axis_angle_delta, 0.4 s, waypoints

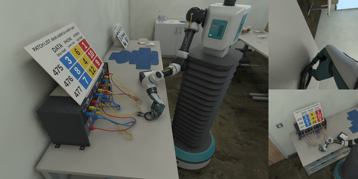R 560 -65 14, 69 20 -70, -28 96 0, 1, tips 15 34 124, 16 55 125, 7 44 64, -10 42 57, -22 41 52. Base. Camera 1116 294 683, -59 -56 -58, -69 72 0

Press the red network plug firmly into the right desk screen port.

position: -0.5 0.3 -0.1; rotation: 0.01 0.02 1.00 1.9; gripper: 0.0; thumb: 0.0 0.3 -0.1; index: 0.0 -0.3 -0.1; middle: 0.0 0.0 -0.1; ring: 0.0 0.0 0.0; little: 0.1 0.0 0.0
base: 0.0 0.0 0.0
